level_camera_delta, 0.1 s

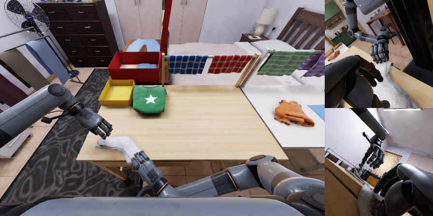R -118 567 142, -54 62 57, -39 -78 49, 21, tips 17 30 123, 25 66 124, 6 69 124, -14 68 121. L -294 485 244, 10 99 -11, -93 14 34, 40, tips 17 -19 123, 26 -75 125, 6 -75 124, -15 -75 121. Base. Head 0 50. Camera 1350, 0 77 64, 100 0 0

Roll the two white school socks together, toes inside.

R499496500492501493491t501510497i499494498m500497499r500495500 L500500500500500500499t500500500i500501500m500500500r500499500 B500500500
